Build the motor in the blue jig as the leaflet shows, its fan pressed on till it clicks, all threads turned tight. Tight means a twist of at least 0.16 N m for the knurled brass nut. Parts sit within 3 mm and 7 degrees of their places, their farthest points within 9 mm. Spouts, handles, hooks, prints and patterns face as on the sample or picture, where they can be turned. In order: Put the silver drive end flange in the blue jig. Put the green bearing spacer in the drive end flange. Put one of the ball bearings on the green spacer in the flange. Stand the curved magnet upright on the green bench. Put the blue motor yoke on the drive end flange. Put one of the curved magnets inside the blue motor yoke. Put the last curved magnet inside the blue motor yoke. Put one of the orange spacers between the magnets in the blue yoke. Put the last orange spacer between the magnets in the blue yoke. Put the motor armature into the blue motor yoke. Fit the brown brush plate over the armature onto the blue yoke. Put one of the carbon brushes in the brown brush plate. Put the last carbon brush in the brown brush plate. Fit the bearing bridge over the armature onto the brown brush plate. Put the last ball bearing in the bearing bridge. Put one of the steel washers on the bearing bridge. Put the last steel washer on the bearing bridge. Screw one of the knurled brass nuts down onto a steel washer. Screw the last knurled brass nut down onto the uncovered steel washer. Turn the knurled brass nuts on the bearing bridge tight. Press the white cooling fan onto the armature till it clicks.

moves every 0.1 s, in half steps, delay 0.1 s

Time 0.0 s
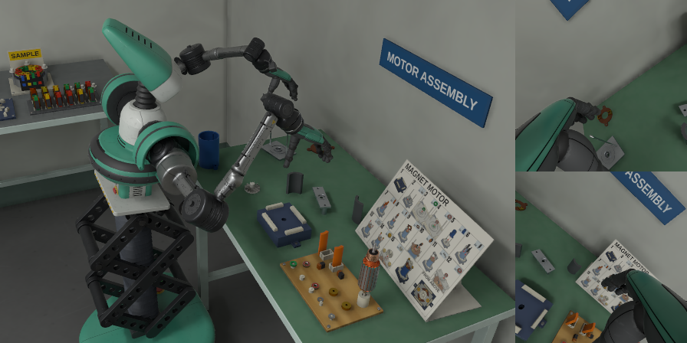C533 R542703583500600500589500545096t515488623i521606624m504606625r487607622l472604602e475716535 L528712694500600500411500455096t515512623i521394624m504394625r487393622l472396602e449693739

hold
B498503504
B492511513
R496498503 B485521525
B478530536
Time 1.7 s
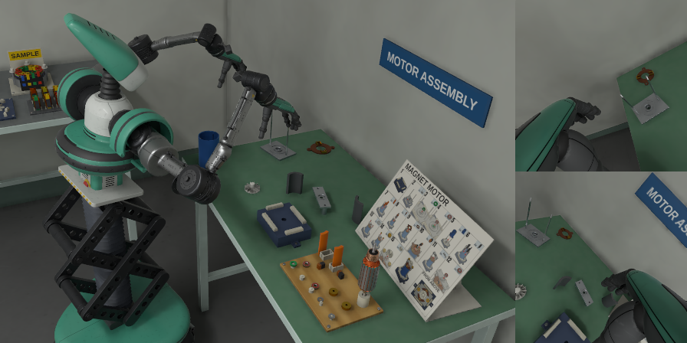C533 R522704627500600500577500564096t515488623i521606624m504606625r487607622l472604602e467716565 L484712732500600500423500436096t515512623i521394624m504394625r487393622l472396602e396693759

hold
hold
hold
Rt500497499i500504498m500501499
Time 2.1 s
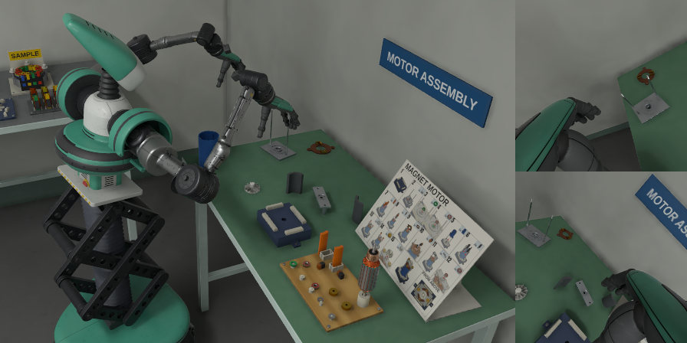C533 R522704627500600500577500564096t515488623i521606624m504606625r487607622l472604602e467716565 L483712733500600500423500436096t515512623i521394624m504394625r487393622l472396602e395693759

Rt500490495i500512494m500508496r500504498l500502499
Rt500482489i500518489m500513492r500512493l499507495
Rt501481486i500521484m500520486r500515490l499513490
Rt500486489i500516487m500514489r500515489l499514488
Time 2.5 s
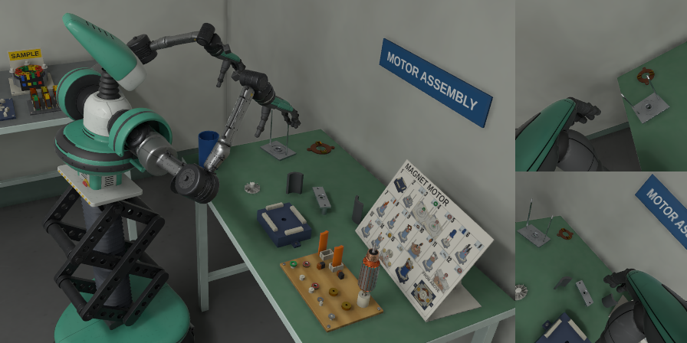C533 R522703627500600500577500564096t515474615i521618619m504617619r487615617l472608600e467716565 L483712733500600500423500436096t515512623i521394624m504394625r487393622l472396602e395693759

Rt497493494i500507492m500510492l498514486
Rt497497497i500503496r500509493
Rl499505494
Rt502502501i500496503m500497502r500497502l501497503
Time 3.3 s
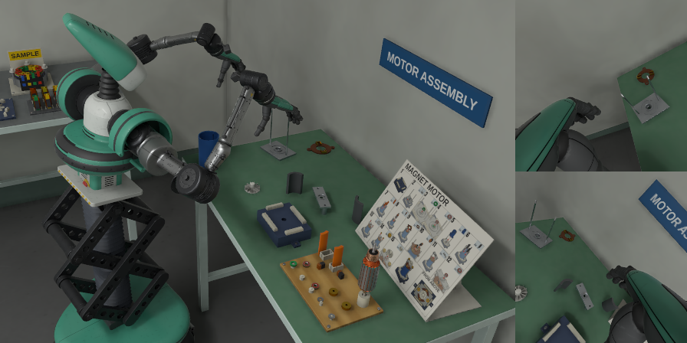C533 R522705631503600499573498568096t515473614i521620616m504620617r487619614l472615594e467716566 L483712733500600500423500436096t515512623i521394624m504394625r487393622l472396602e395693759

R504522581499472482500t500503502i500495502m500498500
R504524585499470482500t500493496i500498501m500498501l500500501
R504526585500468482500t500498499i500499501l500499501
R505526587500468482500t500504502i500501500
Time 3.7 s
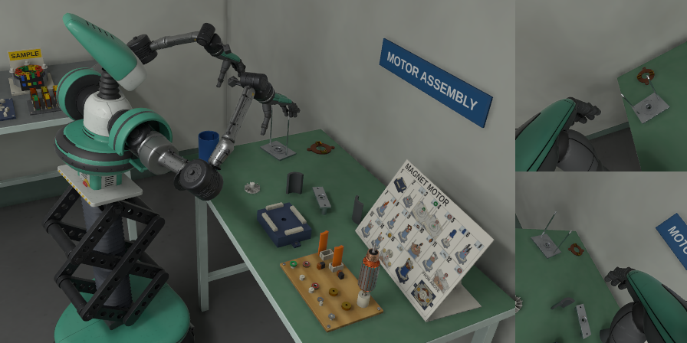C533 R524710648515599499557492582096t515474615i521616618m504617619r487618615l472616594e470714568 L483712733500600500423500436096t515512623i521394624m504394625r487393622l472396602e395693759

R504524585500468482500t500518507i500491503m500495501
R504524585500468480500t500501500i501500500m501500500
R504526585500468480500t500496498i500502499m500501500
R505526587500468480500
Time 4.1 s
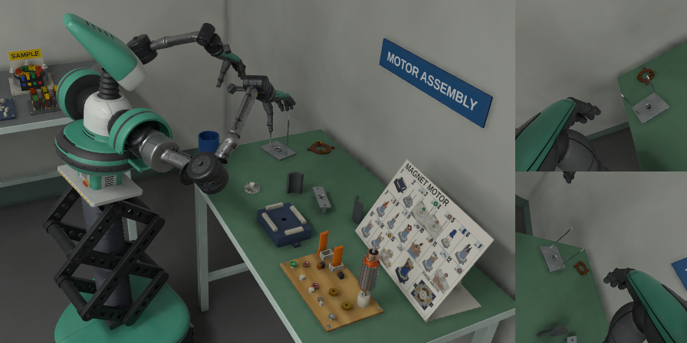C533 R525715667529596504534486593096t515482619i521613619m504615620r487617615l473612596e474711572 L483712733500600500423500436096t515512623i521394624m504394625r487393622l472396602e395693759

R506524584500468482500
R506524584499468482500t500499500
R506526584498468480500e522472541
R506526584500468480500e520470539
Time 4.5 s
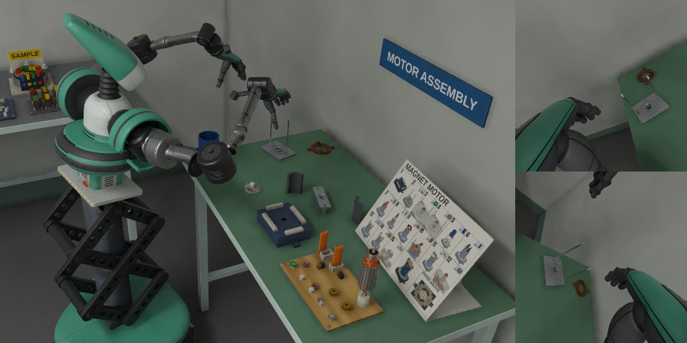C533 R527721685540591510508485599096t515478617i521616618m504616619r487617615l473613596e479707580 L483712733500600500423500436096t515512623i521394624m504394625r487393622l472396602e395693759

R506524582500468480500e521474545
R506524582500468482500e520470551
R506526584500468482500
R508524584500468480500
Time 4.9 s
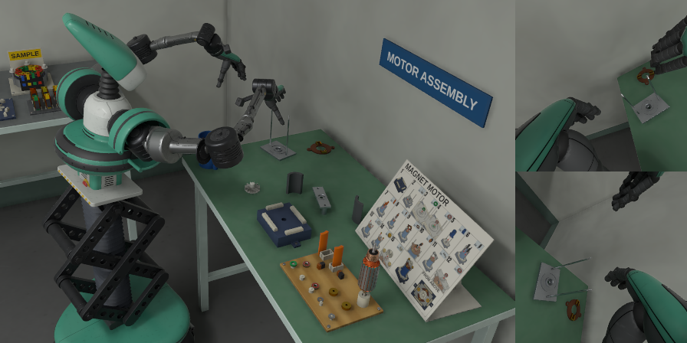C533 R529726704548585520483487598096t515477617i521616618m504616619r487617615l472613596e484701590 L483712733500600500423500436096t515512623i521394624m504394625r487393622l472396602e395693759

R508526584500468480500e517476568
R508524584500468480500e514476571
R508524582500468480500e512484573
R508526582499468482500e516504580
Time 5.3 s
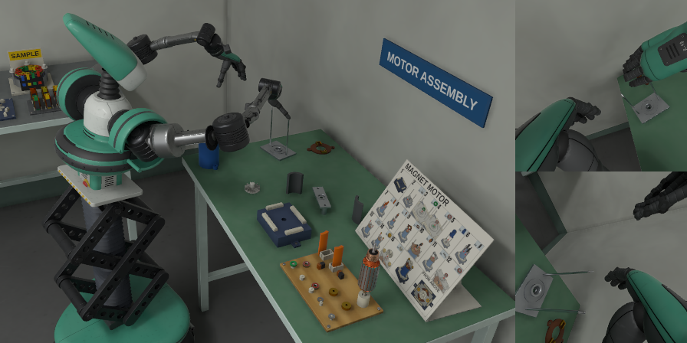C533 R531732722554578532458492591096t515477617i521616618m504616619r487617615l472613596e488696604 L483712733500600500423500436096t515512623i521394624m504394625r487393622l472396602e396693759

R509524580499470482500e513514579
R508524574500472482500e508514574
R506522550502480487500e505518548
R502520522501490494500
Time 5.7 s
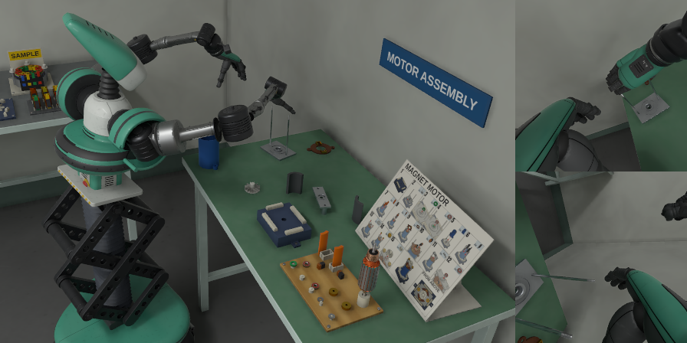C533 R532737739555572543439499579096t515477617i521616618m504616619r487617615l472613596e491697621 L483712733500600500423500436096t515512623i521394624m504394625r487393622l472396602e395693759

R501516504
hold
hold
hold
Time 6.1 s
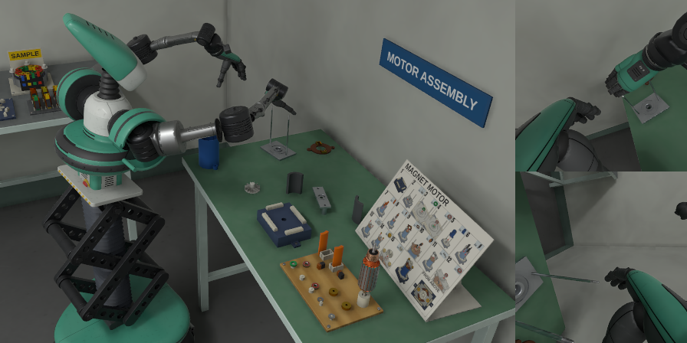C533 R533740741555571544437500578096t515477617i521616618m504616619r487617615l472613596e492700624 L483712733500600500423500436096t515512623i521394624m504394625r487393622l472396602e396693759

hold
hold
R498508500
R498520500
R496534501
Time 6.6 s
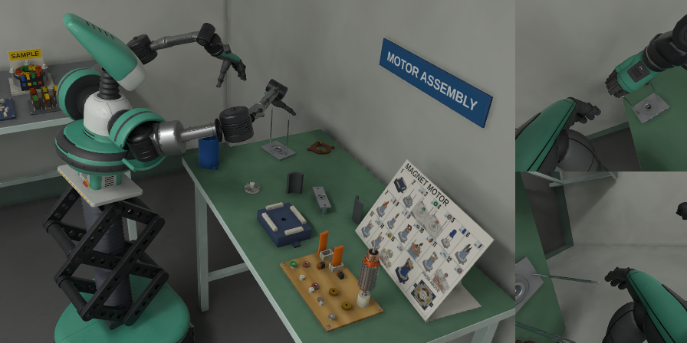C533 R532741741555571544437500578096t515477617i521616618m504616619r487617615l472613596e492700624 L483712733500600500423500436096t515512623i521394624m504394625r487393622l472396602e396693759

R494542501e500500502
R494544501500500498500
R496536501
R498528498
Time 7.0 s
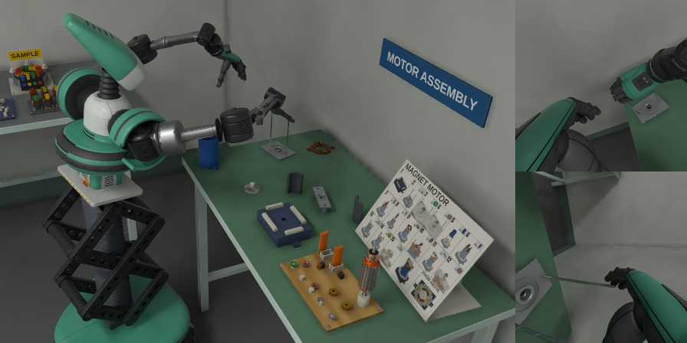C533 R532750741556570544437501578096t515477617i521616618m504616619r487617615l472613596e492701625 L483712733500600500423500436096t515512623i521394624m504394625r487393622l472396602e395693759

R500514500
R500506500
hold
hold
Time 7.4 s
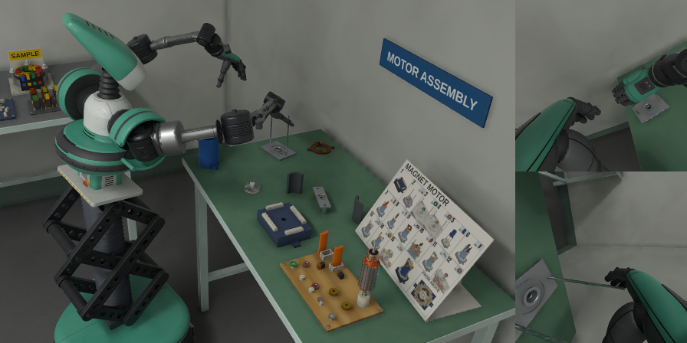C533 R532753741556570544437501578096t515477617i521616618m504616619r487617615l472613596e492702625 L483712733500600500423500436096t515512623i521394624m504394625r487393622l472396602e395693759

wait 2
Rt500505503i500496503m500495503r500495503l500489507
hold
Ri500495503m500495503r500495503
Rt500504502i500494503m500495503r500496503l499497502
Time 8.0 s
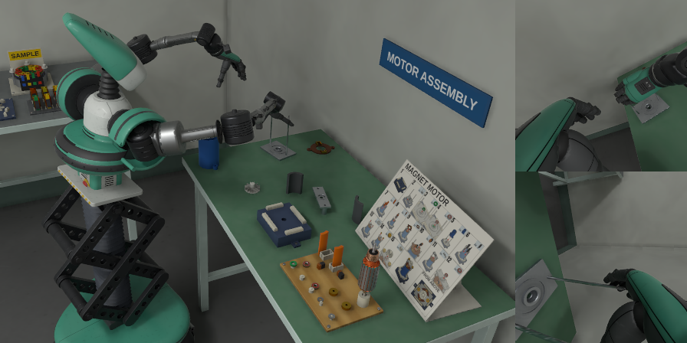C533 R532753741556570544437501578096t515481620i521612621m504612622r487613618l473600604e492702625 L483712733500600500423500436096t515512623i521394624m504394625r487393622l472396602e395693759

Rt500505503i500495503m500495503r500496503l499495502
Ri500496503m500495502r500495502l499495502
Rt500504502i500499501m500495501r500493501l500498501
Rt500502500m500495500l500497502
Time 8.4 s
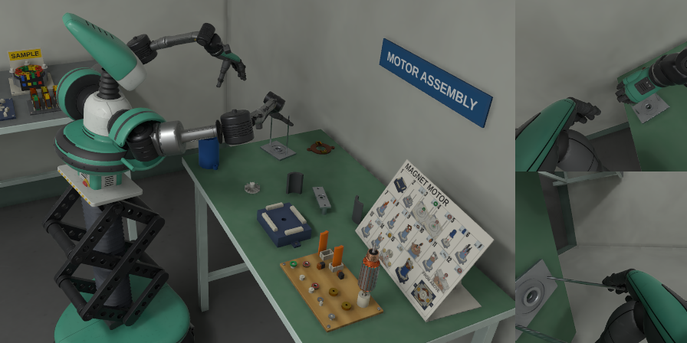C533 R532753741556570544437501578096t515484622i521608623m504606625r488607621l472594607e492702625 L483712733500600500423500436096t515512623i521394624m504394625r487393622l472396602e395693759

Rm500495500r500494500l500492502
Ri500499500m500495500r500497500l500497501
Rm500495500r500500501l500496501
Rt500513505i500494502m500499500r500498501l500510496
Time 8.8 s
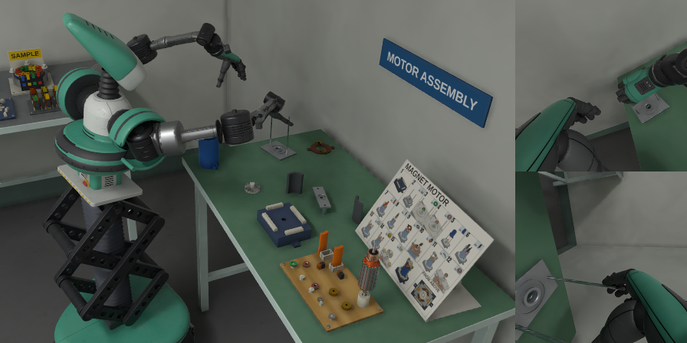C533 R532753741556570544437501578096t515483621i521609623m504600625r487602621l472589609e492702625 L483712733500600500423500436096t515512623i521394624m504394625r487393622l472396602e395693759

Rt500521506i500490503m500498500
Rt500526506i500487504m500496501
Rm500494501r501497500
Rt499521504i499486504r501497500
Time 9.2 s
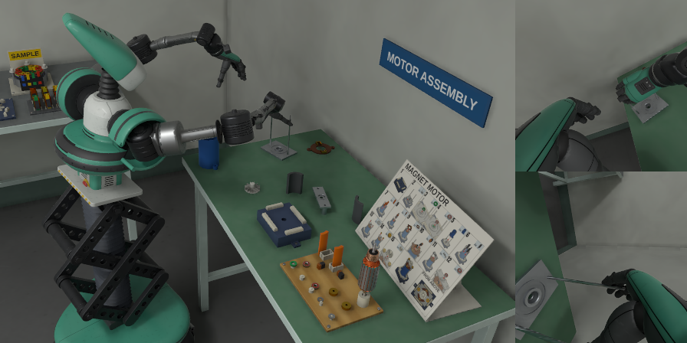C533 R532753741556570544437501578094t516493625i521606624m504599625r487600622l472598605e492702625 L483712732500600500423500436096t515512623i521394624m504394625r487393622l472396602e395693759

Rt500515501i499490503m500494500r500498500l500498502
Rt500509499r500498500l500497502
Ri500494501r500498500
Rt500504498i500495500m500498499r500498500l500497501
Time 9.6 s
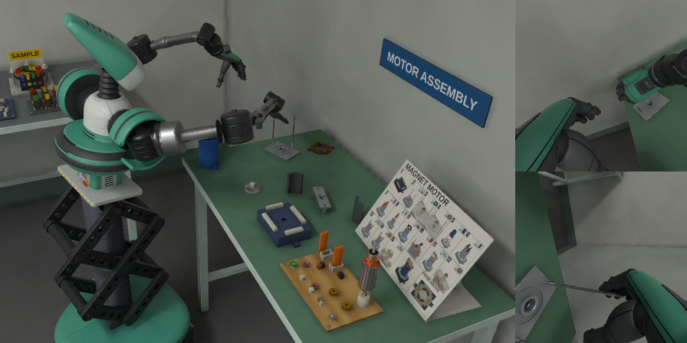C533 R531753741556570544437501578061t515516627i520594628m504591626r488597622l472596606e492702625 L483712733500600500423500436096t515512623i521394624m504394625r487393622l472396602e395693759

Rt500504499i500494500m500496500r500498500l500496501
Rt501504498i500495499m500495499r500498500l500496502
Rt500498500i500499499m500500499r500501500l500501500
Rt500479499i500512496m500514498r500511498l500510495
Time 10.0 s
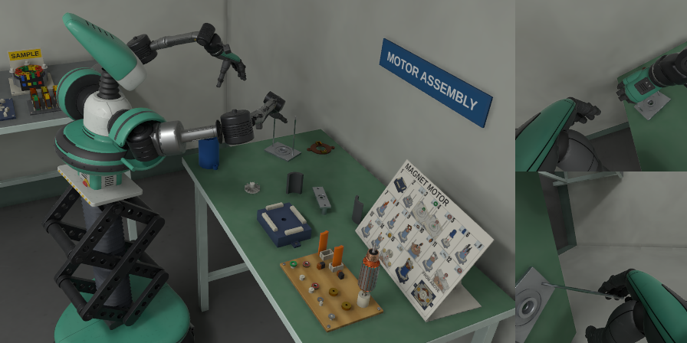C533 R532753741556570544437501578051t516521625i520588627m504587625r488595622l472592608e492702625 L483712733500600500423500436096t515512623i521394624m504394625r487393622l472396602e395693759

Rt500465496i501523493m500526496r500518496l501516492
R498498500t500466493i501524492m500525495r500517495l500517490
Rt500476493r500511495
hold
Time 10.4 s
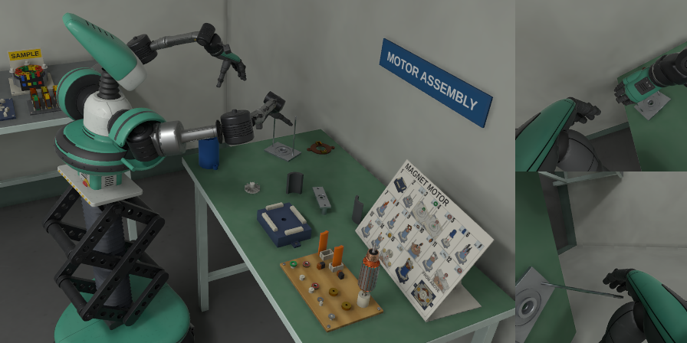C533 R532753741556570544437501578096t516485621i521612619m504614621r488613617l473608600e492702625 L483712733500600500423500436096t515512623i521394624m504394625r487393622l472396602e395693759

Rl499504497
Rr500501500
hold
Rl500501499
hold
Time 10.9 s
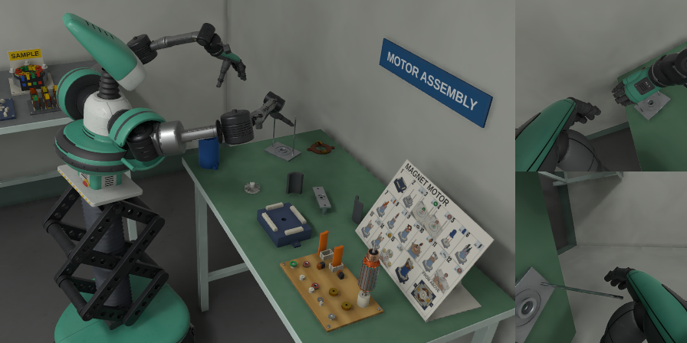C533 R532753741556570544437501578096t516477618i521616618m504617619r488617615l472613596e492702625 L483712733500600500423500436096t515512623i521394624m504394625r487393622l472396602e395693759

hold
R500490500
R500480500
R500468500
R500464498
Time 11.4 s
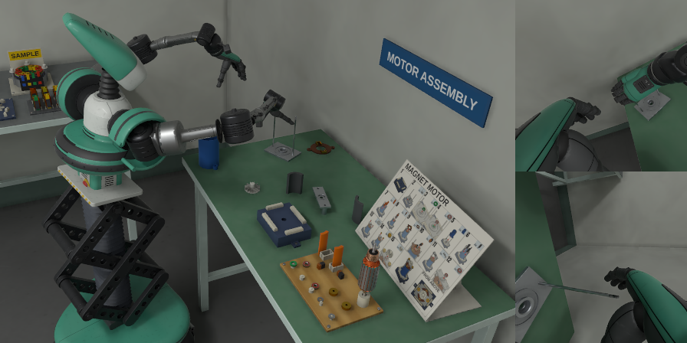C533 R532750741556571544437501578096t515477618i521616618m504617619r488617615l472612597e492702625 L483712733500600500423500436096t515512623i521394624m504394625r487393622l472396602e395693759

R500462498
R500464500
R500466500
R498474500
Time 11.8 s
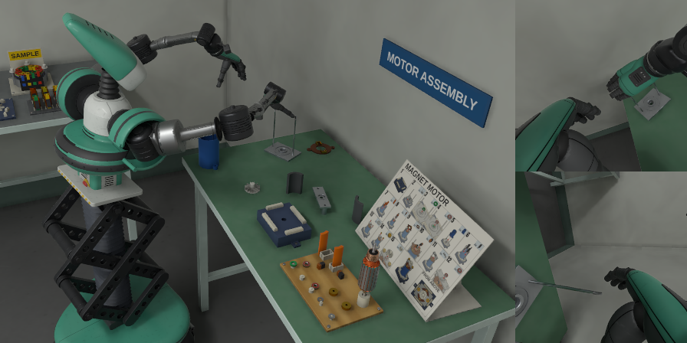C533 R532742741556570544437501578096t515477618i521616618m504617619r488617615l472612596e491699624 L483712733500600500423500436096t515512623i521394624m504394625r487393622l472396602e395693759

R500484500
hold
hold
hold
R498502488501504504500
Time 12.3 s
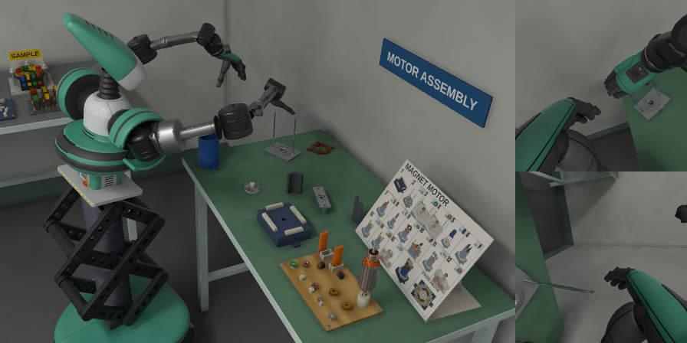C533 R532740741556570544437501578096t515477618i521616618m504617619r488617615l472613596e491697624 L483712733500600500423500436096t515512623i521394624m504394625r487393622l472396602e395693759

R494502471500508508500
R494502446498516513500
R492504426498524519500
R489506412498528523500
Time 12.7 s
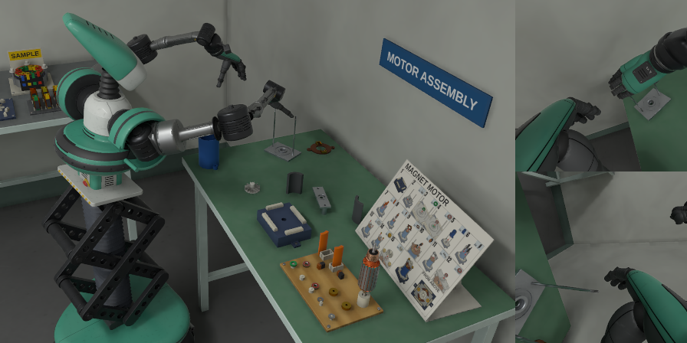C533 R531740735555574540443498582096t515477618i521616618m504617619r488617615l472613596e490696618 L483712733500600500423500436096t515512623i521394624m504394625r487393622l472396602e395693759

R488506409496528523500
R488508407496528523500
R488508407497528525500
R490508408497530525500
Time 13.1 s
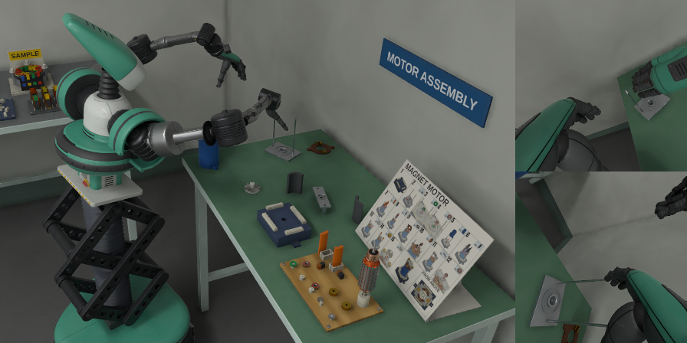C533 R529742715549582528462491592096t515477618i521616618m504617619r488617616l472613596e486692602 L483712733500600500423500436096t515512623i521394624m504394625r487393622l472396602e395693759

R490506408495530525500e472510428
R490506406494528524500e470520428
R492508406494528524500
R492508406495530525500
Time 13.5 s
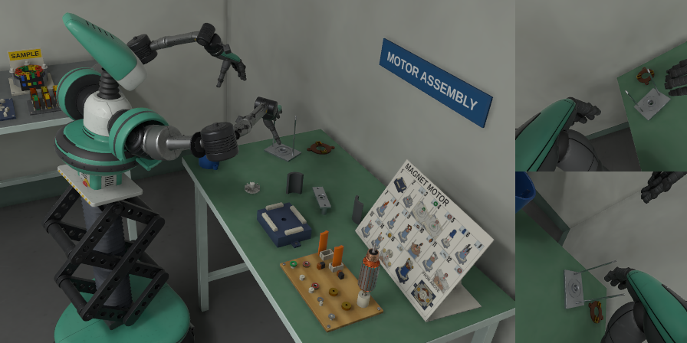C533 R526744694539591517485488598096t515477618i521616618m504617619r488617616l472613596e480695585 L483712733500600500423500436096t515512623i521394624m504394625r487393622l472396602e395693759

R492508406495530525500
R492508406494528524500
R494508405494528524500
R495508403494530524500
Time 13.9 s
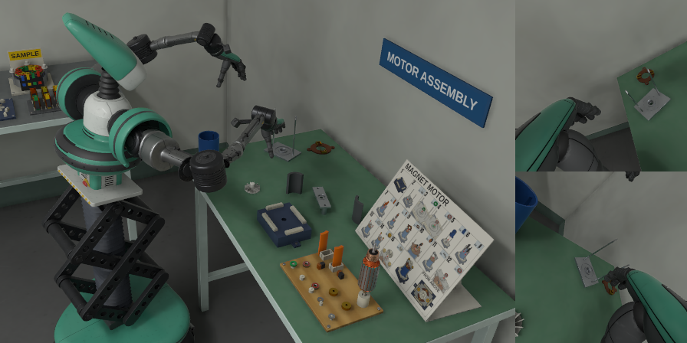C533 R524746673525597508509489599096t516477618i521616618m504617619r488617616l472613596e473713571 L483712733500600500423500436096t515512623i521394624m504394625r487393622l472396602e395693759

R495508403494530524500
R496508405494528524500
R497506411494526522500
R497506433493520516500
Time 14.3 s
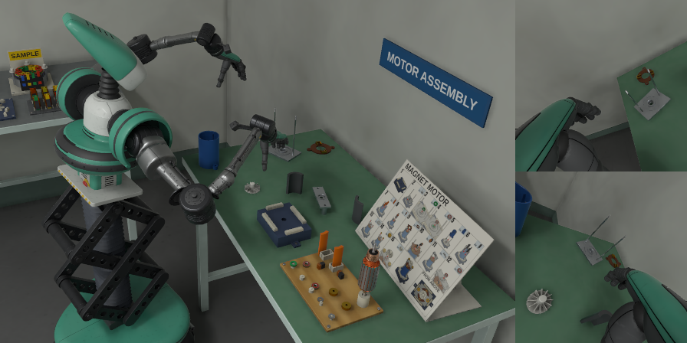C533 R521748653509600503532494595096t516477618i521616618m504617619r488617616l472613596e465737568 L483712733500600500423500436096t515512623i521394624m504394625r487393622l472396602e395693759

R499504455494512509500
R500502478497506505500
R500500492
R502498498498500500500
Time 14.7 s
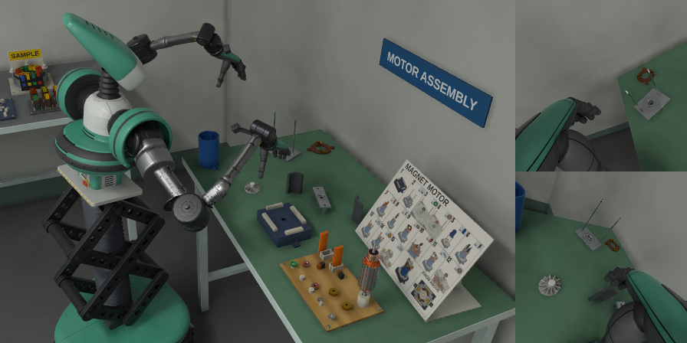C533 R520749643501600501542499591096t516477618i521616618m504617619r488617616l472613596e462743567 L483712733500600500423500436096t515512623i521394624m504394625r487393622l472396602e395693759

hold
hold
B500498493
B500496480
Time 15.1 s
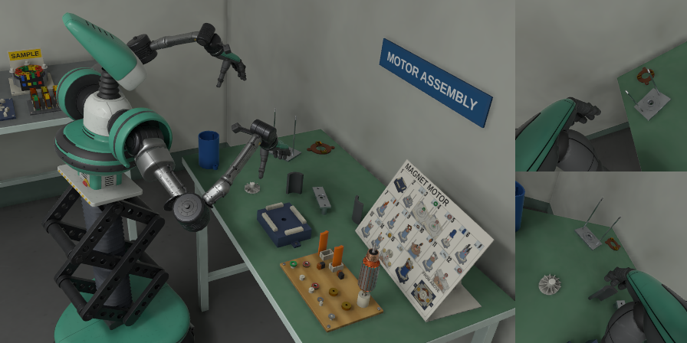C533 R520749643500600500542500591096t516477618i521616618m504617619r488617616l472613596e462742567 L483712733500600500423500436096t515512623i521394624m504394625r487393622l472396602e395693759

B500492465
B500489452
B500487441
B500486433
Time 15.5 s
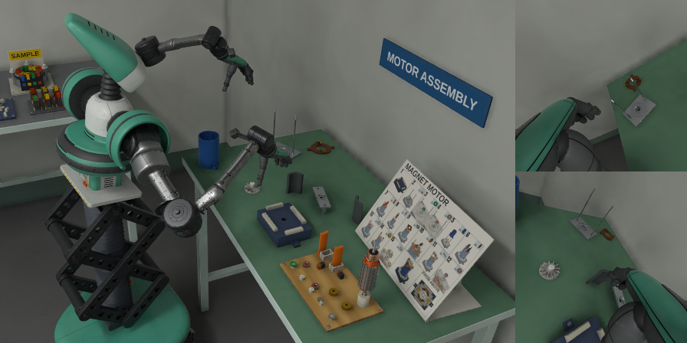C533 R520749627501600500550500586096t516477618i521616618m504617619r488617616l472613596e455742557 L492712720500600499417500444096t515512623i521394624m504394625r487393622l472396602e407693754

B500484428
B499484427
B499484428
B499485432
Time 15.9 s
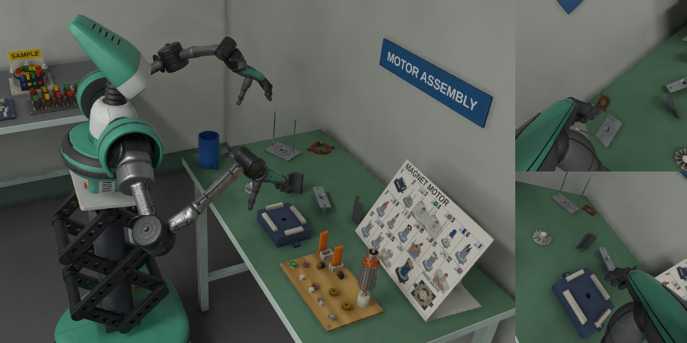C533 R515749592500600500567500574096t516477618i521616618m504617619r488617616l472613596e436742537 L507712689500600500408500462096t515512623i521394624m504394625r487393622l472396602e431693740

B500486439
B500489449
B500492462
R499498504 B500495476
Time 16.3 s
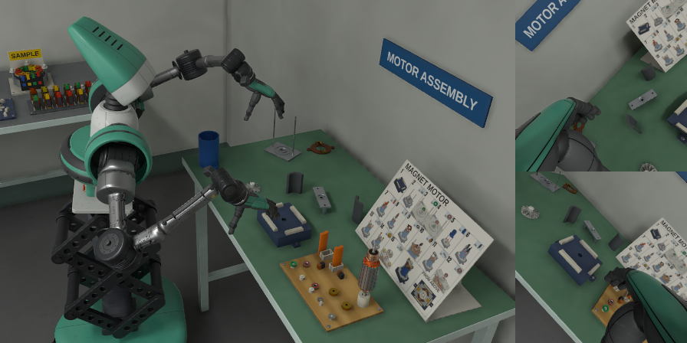C533 R504749562500600500580499560096t516477618i521616618m504617619r488617616l472613596e417742523 L514712659500600500402500480096t515512623i521394624m504394625r487393622l472396602e448693723

B500498490
hold
hold
hold
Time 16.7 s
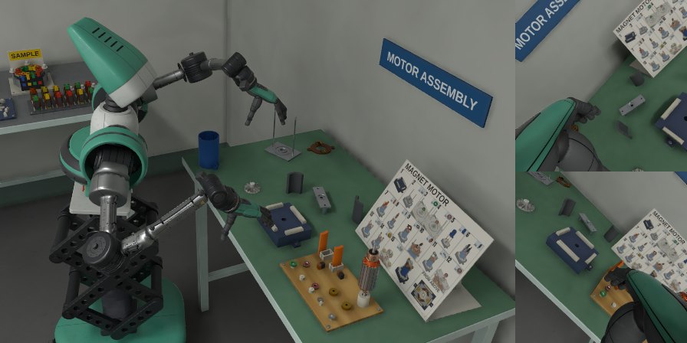C533 R501749556501600500582500557096t516477618i521616618m504617619r488617616l472613596e412743521 L514712652500600500401500484096t515512623i521394624m504394625r487393622l472396602e452693719

hold
hold
Lt500501500i500498500
Lt500507497i500492496m500495498r500498499
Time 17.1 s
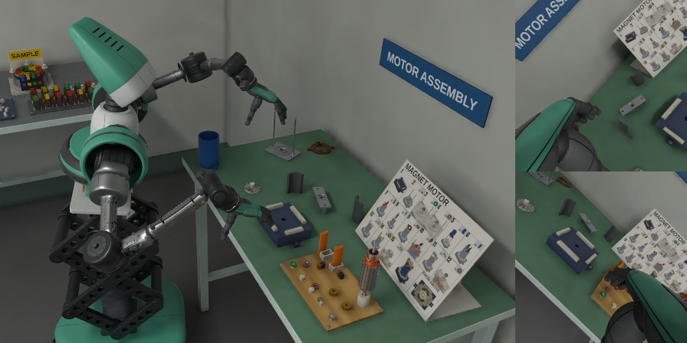C533 R501749556500600500582500557096t516477618i521616618m504617619r488617616l472613596e412742521 L514712652500600500401500484096t515512623i521394624m504394625r487393622l472396602e452693719

Lt498514492i500486492m500487492r500491495l500495497
Lt500519488i500481487m500484489r500488492l499491494
Lt500517488i500482486m500485489r500481486l498484486
Lt501510490i500489490l498484485
